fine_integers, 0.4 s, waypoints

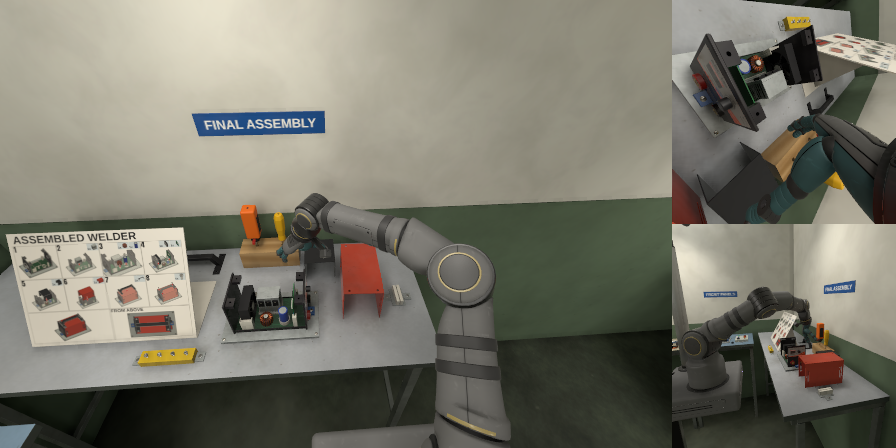R 573 206 158, 44 -32 -84, 2 94 -35, 81, tips 13 -19 98, 18 98 99, 4 98 101. Base. Camera 25 153 715, 77 -5 -64, -7 -100 0
57256,20610,15760,-861,26402,-4883,8060,1255,-1881,9844,1799,9755,9930,353,9778,10065,0,0,0

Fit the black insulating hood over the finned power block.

64515,16679,12987,-238,27068,-424,8060,1248,-1908,9823,1793,9803,9928,362,9807,10059,2,12,1
